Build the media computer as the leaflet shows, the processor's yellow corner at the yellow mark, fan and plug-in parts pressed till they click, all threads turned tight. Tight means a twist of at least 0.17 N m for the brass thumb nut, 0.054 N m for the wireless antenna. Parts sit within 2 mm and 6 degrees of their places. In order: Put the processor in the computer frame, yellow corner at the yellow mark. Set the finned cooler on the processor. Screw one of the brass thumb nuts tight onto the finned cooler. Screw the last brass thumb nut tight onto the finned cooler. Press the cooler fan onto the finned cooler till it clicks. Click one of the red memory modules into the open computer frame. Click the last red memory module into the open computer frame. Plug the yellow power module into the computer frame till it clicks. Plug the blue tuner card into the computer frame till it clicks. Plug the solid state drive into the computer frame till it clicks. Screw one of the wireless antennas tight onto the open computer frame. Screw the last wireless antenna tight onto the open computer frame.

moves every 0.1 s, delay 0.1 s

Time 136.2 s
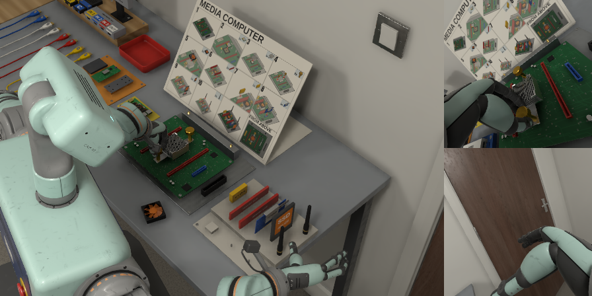C546 R548763437535534587594489467080t513490603i518589604m503590605e477799362 L462811550500600500445500417016t514476605i518446606m503447605e376764537

L499499498499555500500
L500499498500548500500m501505498
L500499498499542500500
L499499499499537500500
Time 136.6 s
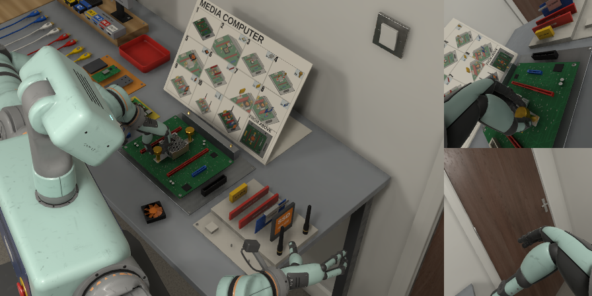C546 R548763437535534587594489467080t513490603i518589604m503590605e477799362 L461811550499600501404499471016t512475605i518447605m503447605e373736546

L499499501500531499500e519477510
L500499502500528500500e504506502
L500498501500528500500e495525497
L499499500499535499500
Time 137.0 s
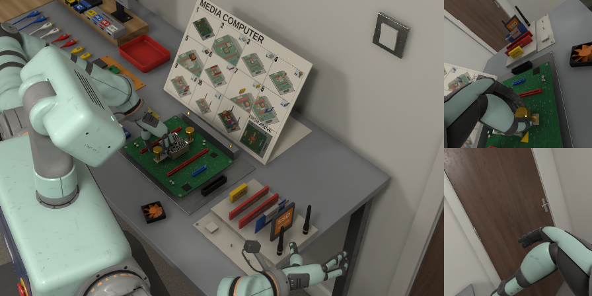C546 R548763437535534587594489467080t513490603i518589604m503590605e477799362 L461811550499600501402499521016t513476605i518447605m503447605e380726550

L499499500499546500500
L500499499500554500500
L501499499500556500500
L500499499499557500500
